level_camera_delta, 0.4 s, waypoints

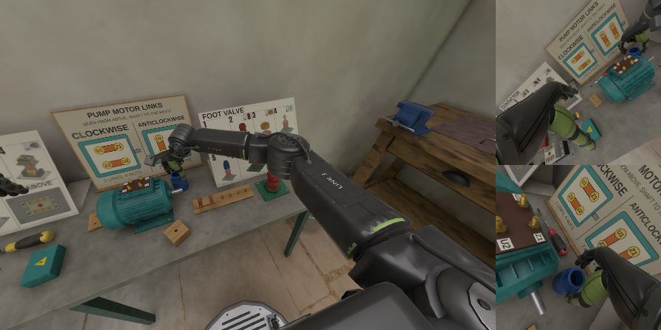R -276 460 447, 1 100 -1, -81 1 59, 61, tips 15 9 125, 24 85 126, 6 85 125, -10 40 66, -22 40 59. L -470 279 166, 0 100 0, 31 0 -95, 96, tips 15 12 123, 21 -106 124, 4 -106 125, -13 -107 122, -28 -104 102. Base. Head -18 43. Camera 539, 0 68 74, 100 0 0

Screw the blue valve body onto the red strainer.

R500500500500500500472t500516500i500486500m500485500r500500500l500500500 L500500500 B500500500 E501500
